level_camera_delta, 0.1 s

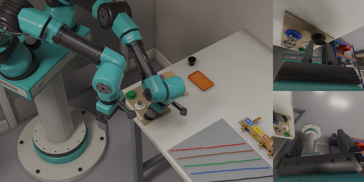R -127 1242 990, 0 100 0, -53 0 -85, 94. L 19 1447 1183, -38 90 18, -49 -3 -87, 27. Camera 1499, -2 75 67, 100 3 0

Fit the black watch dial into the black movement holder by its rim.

R500500500 L498500497500500500492
